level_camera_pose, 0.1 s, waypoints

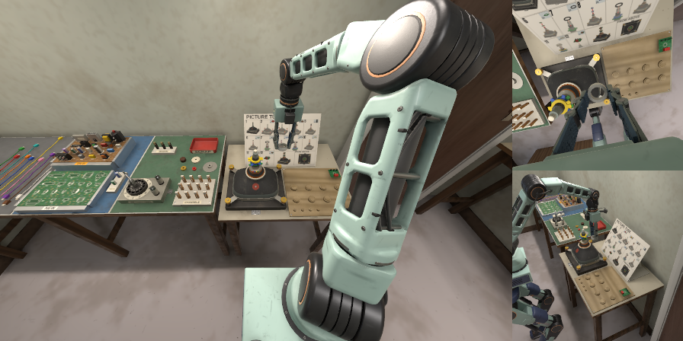R 113 468 557, 1 100 0, 100 -1 5, 41. Base. Camera 752, 0 75 66, 100 0 0
R528617389501600500600499505041 B500500500

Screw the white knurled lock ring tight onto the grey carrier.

R516612387500600500598500521034 B499500500
